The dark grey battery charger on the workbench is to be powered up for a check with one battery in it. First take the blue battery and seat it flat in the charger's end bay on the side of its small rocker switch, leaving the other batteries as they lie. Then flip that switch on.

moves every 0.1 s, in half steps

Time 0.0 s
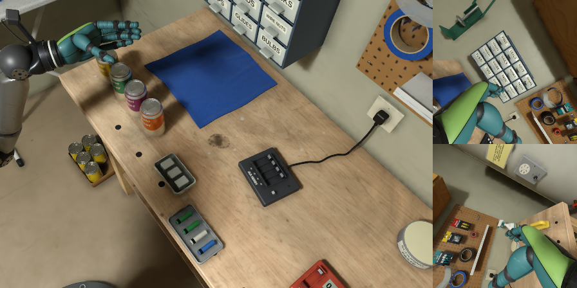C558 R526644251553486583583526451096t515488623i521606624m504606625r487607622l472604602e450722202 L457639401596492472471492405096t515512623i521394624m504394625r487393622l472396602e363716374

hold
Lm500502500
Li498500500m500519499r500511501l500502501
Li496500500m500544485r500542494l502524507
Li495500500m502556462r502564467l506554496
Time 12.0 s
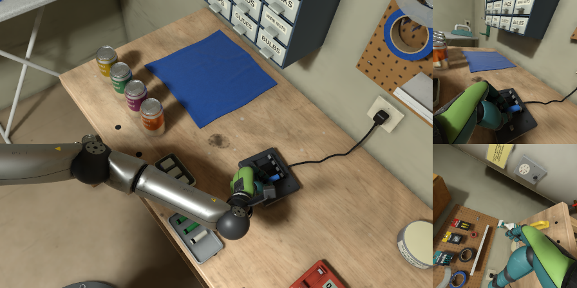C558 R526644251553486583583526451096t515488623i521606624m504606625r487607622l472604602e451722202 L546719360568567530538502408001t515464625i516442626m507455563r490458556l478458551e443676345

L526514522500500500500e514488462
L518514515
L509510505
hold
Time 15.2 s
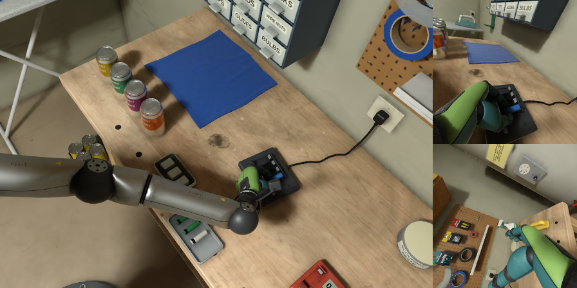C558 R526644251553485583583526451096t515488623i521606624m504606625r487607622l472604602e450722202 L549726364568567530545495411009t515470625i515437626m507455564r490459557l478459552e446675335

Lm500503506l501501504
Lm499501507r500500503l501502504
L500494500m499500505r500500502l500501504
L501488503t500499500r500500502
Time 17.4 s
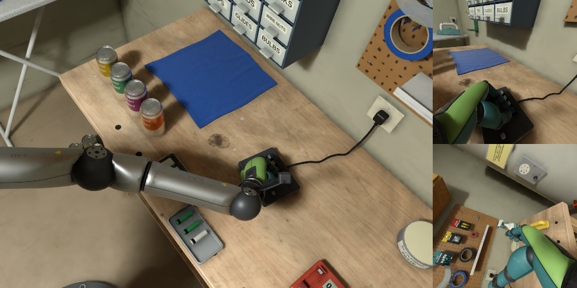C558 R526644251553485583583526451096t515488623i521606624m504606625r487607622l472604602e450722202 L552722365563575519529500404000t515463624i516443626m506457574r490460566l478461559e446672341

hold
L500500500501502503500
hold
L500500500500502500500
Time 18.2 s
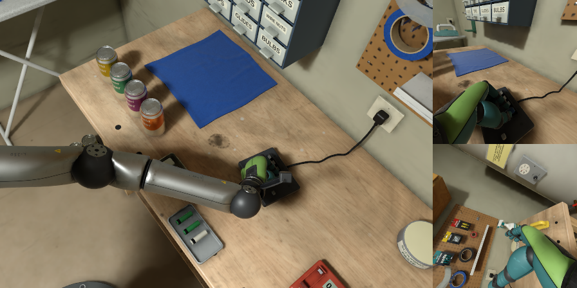C558 R526644251553485583583526451096t515488623i521606624m504606625r487607622l472604602e450722202 L552722365562577517526500404000t515463625i516443626m506457574r490460566l478461559e446672342

L502500501
L501500498499502502500
L500500500
L499500502499502502500
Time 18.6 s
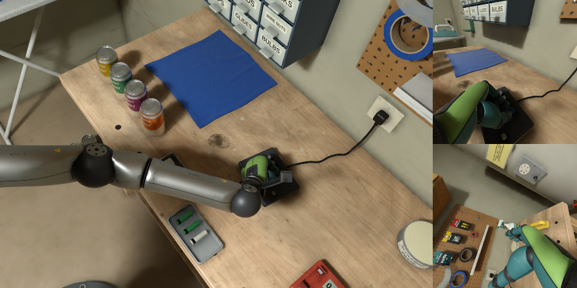C558 R526644251553486583583526451096t515488623i521606624m504606625r487607622l472604602e450722202 L552722365561577516525500403000t515463625i516443626m506457574r490460566l478461559e446671342

hold
L502500501
L503500499499502502500
hold
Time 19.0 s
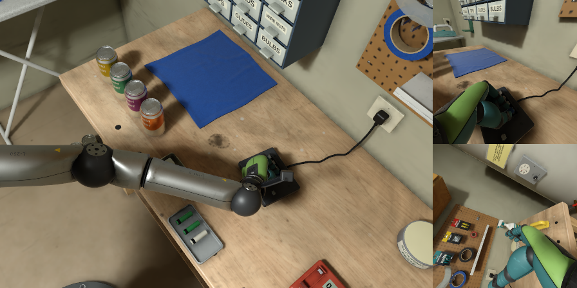C558 R526644251553485583583526451096t515488623i521606624m504606625r487607622l472604602e450722202 L553722365561578515524500403000t515463625i516443626m506457574r490460566l478461559e446671342

L499498502499502502500
hold
L500500500500502500500
L500500500502502501500
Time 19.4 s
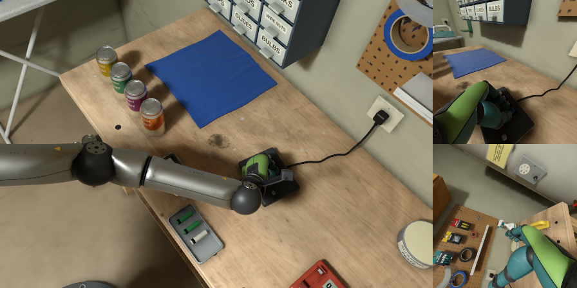C558 R526644251553485583583526451096t515488623i521606624m504606625r487607622l472604602e450722202 L553721365560579514522500403000t515463625i516443626m506457574r490460566l478461559e446671343

L502500501501502503500
L502500501499502502500
hold
L499500502499502502500e500492506
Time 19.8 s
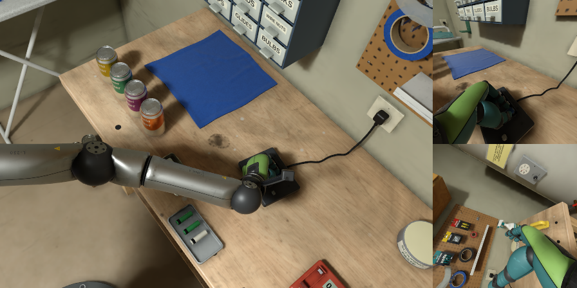C558 R526644251553486583583526451096t515488623i521606624m504606625r487607622l472604602e450722202 L553722366560579513521500402000t515463625i516443626m506457574r490460566l478461559e446671343

L500500500
L502500501499502502500
L500502500499502502500
hold
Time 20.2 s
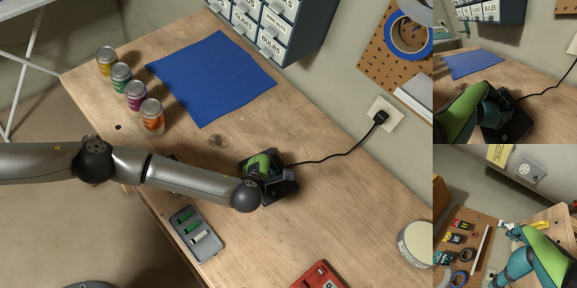C558 R526644251553486583583526451096t515488623i521606624m504606625r487607622l472604602e450722202 L553722365559580512520500402000t515463625i516443626m506457574r490460566l478461559e446670344

L500500500499502502500
hold
L501500503499502502500
hold
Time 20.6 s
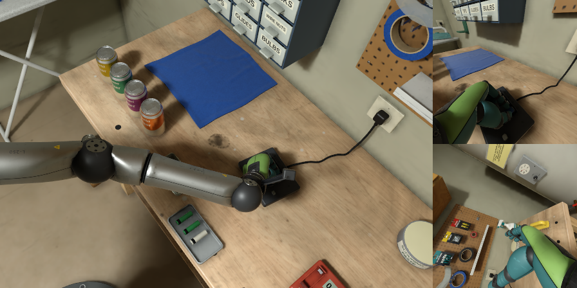C558 R526644251553485583583526451096t515488623i521606624m504606625r487607622l472604602e450722202 L553722365558581511518500402000t515463625i516443626m506457574r490460566l478461559e446670344

L500500500500502500500
L500500500499502502500
L499500502499502502500
L502500501
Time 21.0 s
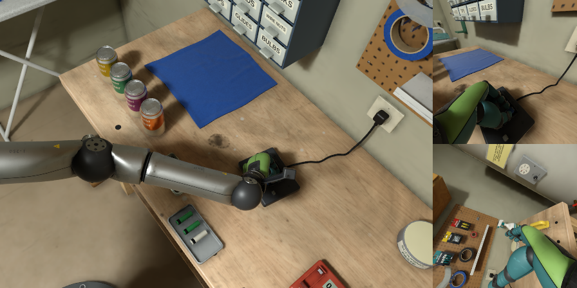C558 R526644251553485583583526451096t515488623i521606624m504606625r487607622l472604602e450722202 L553722366557581510517500401000t515463625i516443626m506457574r490460566l478461559e446670345

L500500500501502503500
L501500498
L500500500499502502500
hold
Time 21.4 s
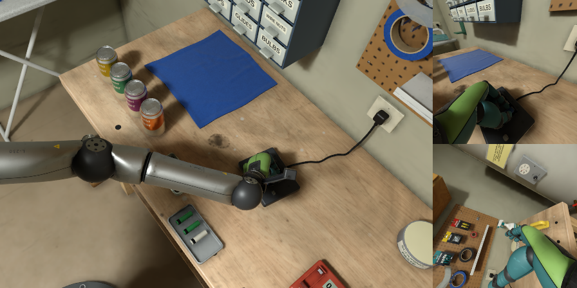C558 R526644251553486583583526451096t515488623i521606624m504606625r487607622l472604602e450722202 L553722365556582509515500401000t515463625i516443626m506457574r490460566l478461559e446669344

L501500503500502500500
L502500501499502502500
L500500500499502502500
L501500498
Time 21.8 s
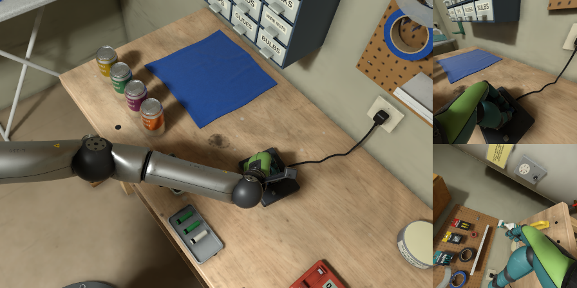C558 R526644251553486583583526451096t515488623i521606624m504606625r487607622l472604602e450722202 L553722366556583508514500401000t515463625i516443626m506457574r490460566l478461559e446669345

L499506502
L502510501
L502512501
L500514500
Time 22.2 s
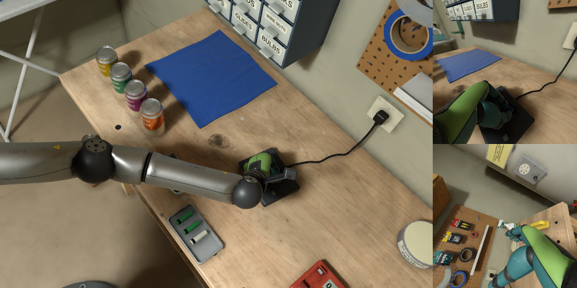C558 R526644251553485583583526451096t515488623i521606624m504606625r487607622l472604602e450722202 L553723366556583508514500401000t515463625i516443626m506457574r490460566l478461559e446670343

L500516500i500501499
L500516500499502502500t499500499
L500508500
L498506499500500500500
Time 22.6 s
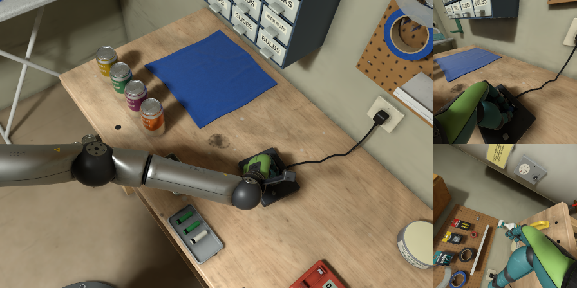C558 R526644251553485583583526451096t515488623i521606624m504606625r487607622l472604602e450722202 L553725366556583507513500401000t516464624i516443625m506456574r490460566l478461559e446670342

Lt499499500
Lt499497499i500503499
L500502500t500496499i501504499m500500499
L499494497t500499500i500501500
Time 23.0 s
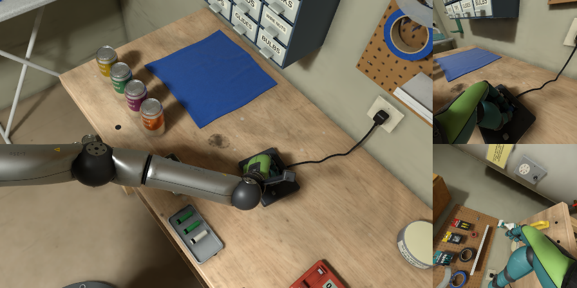C558 R526644251553485583583526451096t515488623i521606624m504606625r487607622l472604602e450722202 L553725366556583508513500401000t516463624i516443625m506456574r490460566l478461559e446671342

L499484497499502502500t500501500i500499500m500500501
L499484497499510502500t500503500i500498500m500500501
L497492497497518503500t499506500i499494500e487496546
L496500494496524505500t499511500i499489500e484494554
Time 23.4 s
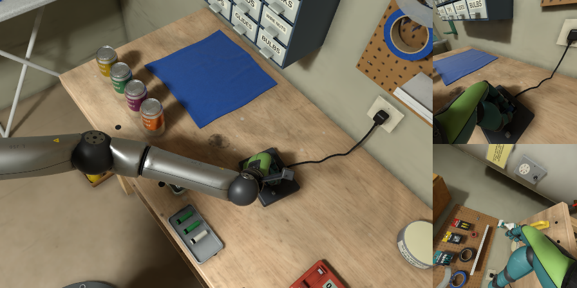C558 R526644251553485584583526451096t515488623i521606624m504606625r487607622l472604602e450722202 L553723365555584501504499400003t516467624i516440625m506456575r490460566l478461559e444670349

L497500490495530507500t499510500i499489500e482496553
L496500488493534506500e479500550
L495498490493534506500
L496498488495534507500
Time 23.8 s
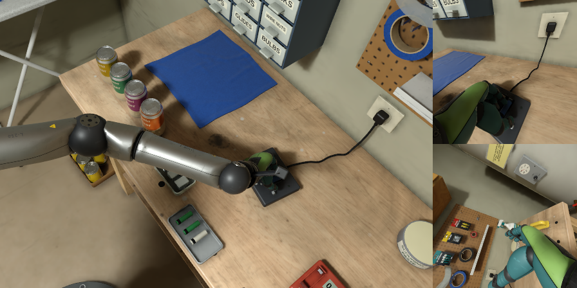C558 R526644251553485584583526452096t515488623i521606624m504606625r487607622l472604602e450722202 L552722361549586485480495402017t515475624i515431625m506456575r490460566l478461559e440670360

L497500486495536509500
L498500489493534508500
L498502489493534506500
L499504487493534506500i500502500
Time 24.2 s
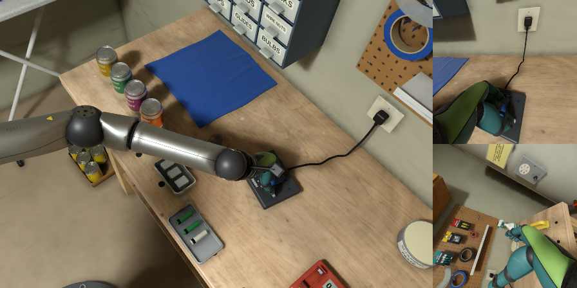C558 R526644251553486583583526451096t515488623i521606624m504606625r487607622l472604602e450722202 L551722358539587470456490411018t515475624i515430625m506456575r490460566l478461559e437670365

L498504489493534508500
L497508490495530507500
L498510493496524505500
L499512497496520505500i499501500
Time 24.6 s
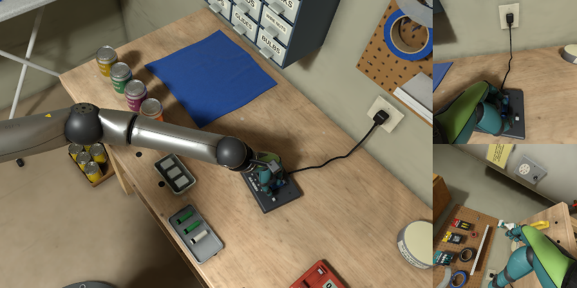C558 R526643251553485583583526451096t515488623i521606624m504606625r487607622l472604602e450722202 L551722357529587461439485422017t515476624i516431625m506456575r490460566l478461559e436670367

L501514498496514505500
hold
hold
L497514497499500502500
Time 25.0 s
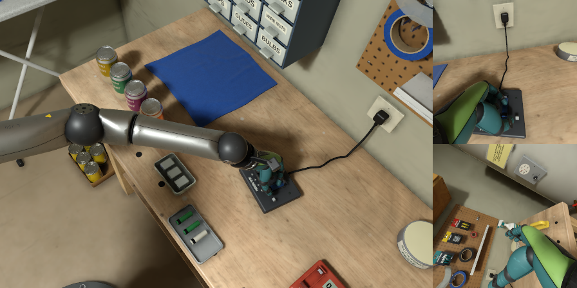C558 R526644251553485583583526451096t515488623i521606624m504606625r487607622l472604602e450722202 L551722357527587459435484426016t515476624i515432625m506456575r490460566l478461559e437669366

Li499499501
hold
hold
L497506497499500504500
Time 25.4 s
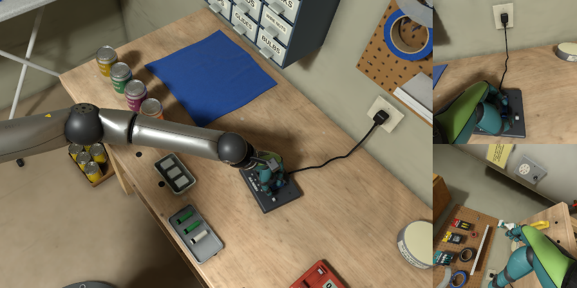C558 R526643251553485583583526451096t515488623i521606624m504606625r487607622l472604602e450722202 L551721357527587459435485426016t515476624i515432626m506456575r490460566l478461559e437669367

L497492497i499498500
L499490487499500504500
L502492473497504503500e507490492
L503506474i501500500
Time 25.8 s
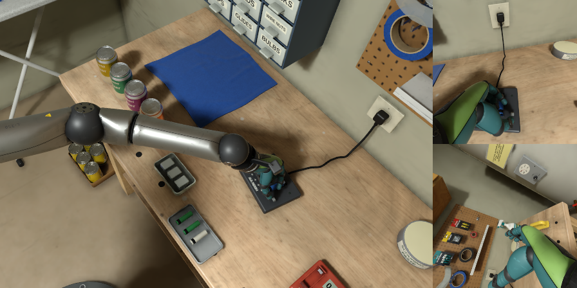C558 R526644251553485583583526451096t515488623i521606624m504606625r487607622l472604602e450722202 L551720352524587457434482427017t515476624i514431626m506456575r490460566l478461559e437668366

L502516488
L499516497
hold
hold
hold
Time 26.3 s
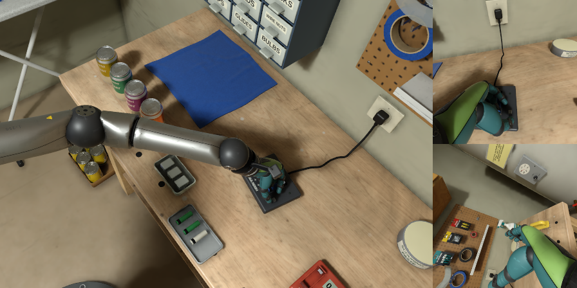C558 R526644251553485583583526451096t515488623i521606624m504606625r487607622l472604602e450722202 L551722352524587457434482427017t515476624i516431626m506456575r490460566l478461559e438669365

L500504500500498500500
L500506500500496500500
L501508498
L500508500499498502500
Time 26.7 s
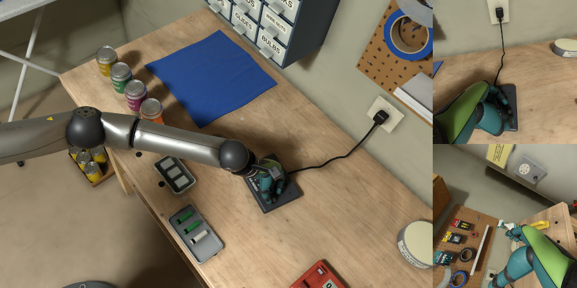C558 R526644251553485583583526451096t515488623i521606624m504606625r487607622l472604602e450722202 L551724352524587457435482426017t515476624i516431626m506456575r490460566l478461559e438670364

L500510500
L500510500
L501510498
L499514497i499500500
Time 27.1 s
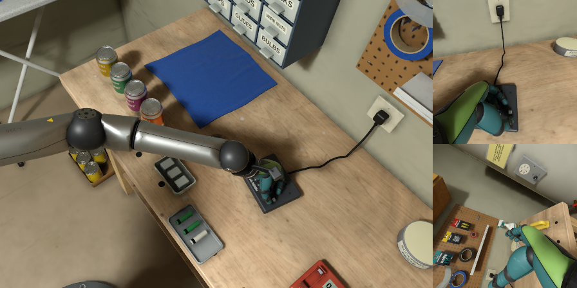C558 R526644251553485583583526451096t515488623i521606624m504606625r487607622l472604602e450722202 L551725352524587457435482426016t515476624i516432625m506456575r490460566l478461559e438670364

Li499499500
hold
Li499498500
L499512497499500502500
Li498497500
Lt501493501i499497501
L497512497t501489500
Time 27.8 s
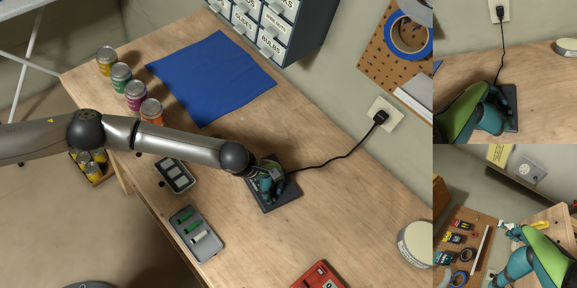C558 R526644251553485583583526451096t515488623i521606624m504606625r487607622l472604602e450722202 L551725352525587457435482426016t515476624i515432625m506456575r490460566l478461559e438670363

Lt501490500i499497501
hold
Lt500494500
Lt500492499
Lt500489498
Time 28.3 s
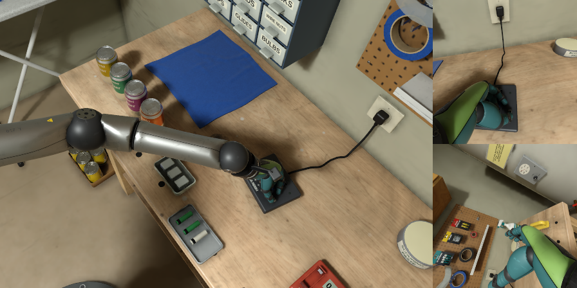C558 R526643251553485583583526451096t515488623i521606624m504606625r487607622l472604602e450722202 L551725352525587457435482426008t516467625i515431625m506456575r490460566l478461559e438670364

Lt501488496
Lt500491497
Lt499494497
hold
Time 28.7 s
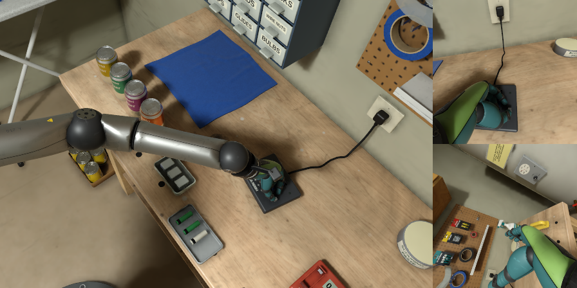C558 R526643251553485583583526451096t515488623i521606624m504606625r487607622l472604602e450722202 L551725352525587457435482426001t515460623i515432625m506456575r490460566l478461559e438670364

Lt497507501
Lt497511503
L498510499t498509502i499498500
L496498499t501498499i500499500
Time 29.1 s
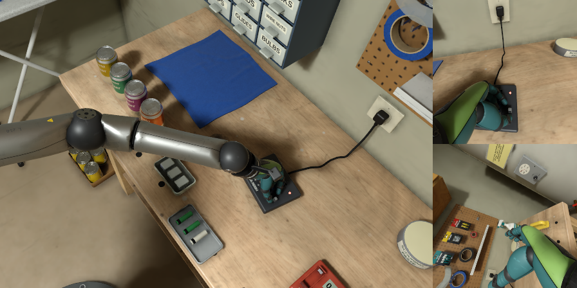C558 R526644251553485583583526451096t515488623i521606624m504606625r487607622l472604602e450722202 L551725352525587457435482426011t513470625i515432625m506456575r490460566l478461559e438670364

L496480499t502492498
L494456498t502493498i500499500
L486438497t501510500i500493500
L461438496t501519501i500487501e473474556
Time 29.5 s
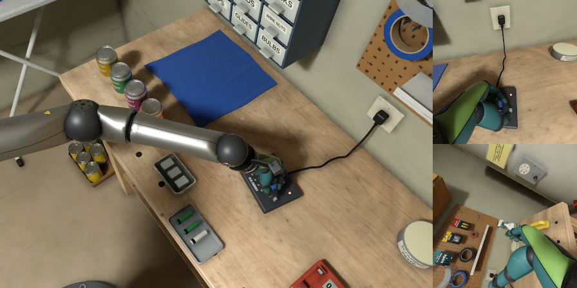C558 R527644251553485584583526452096t515488623i521606624m504606625r487607622l472604602e450722202 L548715351524587457436481426011t515468624i515428625m506456575r490460566l478461559e437668368

L439444492t500525501i499483500
L427448490t500523500i500482500
L423448489t500520500i500483500
L425452489499500502500i500490500
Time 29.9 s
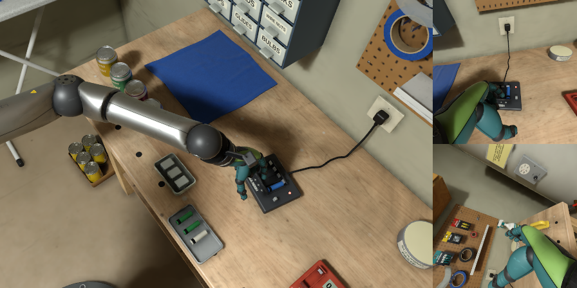C558 R526644251553485584584526452096t515488623i521606624m504606625r487607622l472604602e450722202 L532703349525587458436482426050t515495624i515405626m506456575r490460566l478461559e426664382

L430454489t500507500i500497500
L440462490i500503500e465484536
L453470493e473484526
L468478494e483490517
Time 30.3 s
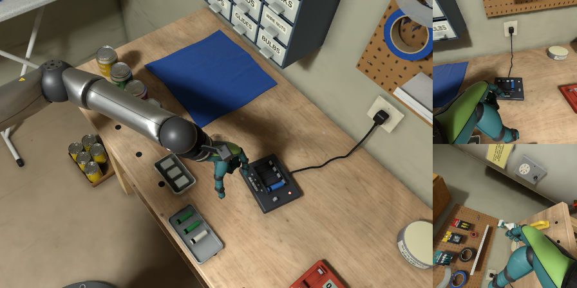C558 R526644251553486584583526452096t515488623i521606624m504606625r487607622l472604602e450722202 L521695347525587458436482425053t515500624i515406626m506456575r490460566l478461559e419661390

L478486496e488494510
L490494498
hold
hold
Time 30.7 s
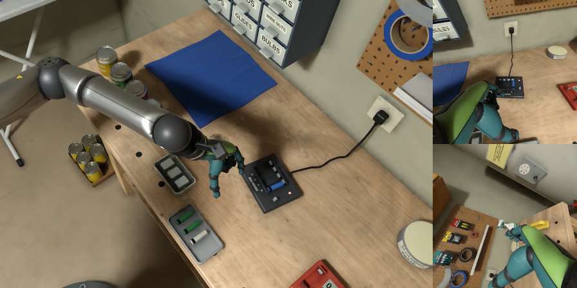C558 R526644251553486583583526451096t515488623i521606624m504606625r487607622l472604602e450722202 L519694347524587457436481426053t515500624i515407626m506456575r490460566l478461559e417660391

hold
hold
hold
hold
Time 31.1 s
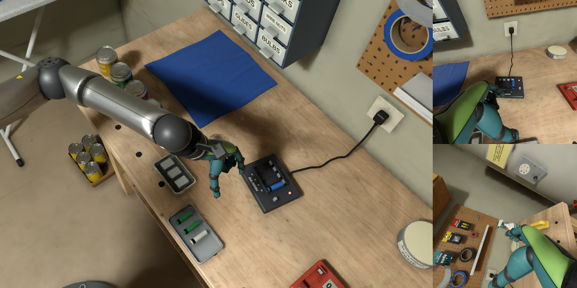C558 R526644251553485583583526451096t515488623i521606624m504606625r487607622l472604602e450722202 L519694347524587457436481426053t515500624i515407626m506456575r490460566l478461559e417660391

hold
hold
hold
hold
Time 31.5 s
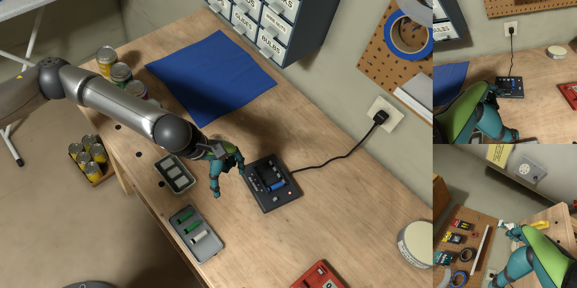C558 R526644251553485583583526451096t515488623i521606624m504606625r487607622l472604602e450722202 L519694347524587457436481426053t515500624i515407626m506456575r490460566l478461559e417660391

hold
hold
hold
hold
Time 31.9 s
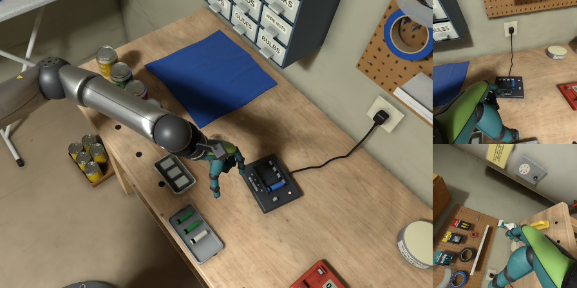C558 R526644251553485583583526451096t515488623i521606624m504606625r487607622l472604602e450722202 L519694347524587457436481426053t515500624i515407626m506456575r490460566l478461559e417660391

done
